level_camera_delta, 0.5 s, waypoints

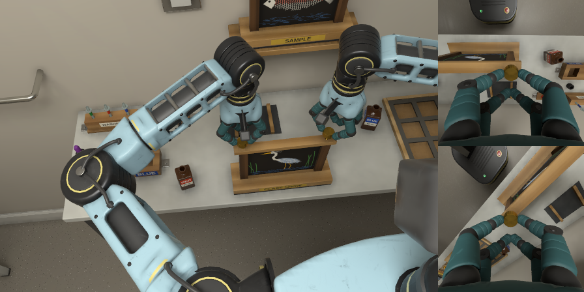R 202 696 457, 0 100 0, -76 0 65, 18, tips 19 -17 130, 19 17 131, -19 5 130, -19 -5 130. L 1 696 446, 0 100 0, -100 0 -7, 19, tips 19 18 130, 19 -17 130, -19 -6 130, -19 4 130. Base. Camera 894, -6 86 51, 100 7 0

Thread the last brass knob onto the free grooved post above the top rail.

R500511500500500500485t500514494i500477490m500481489r500519489 L501511500500500500485t500487495i502520491m500521488r500479487 B500500500
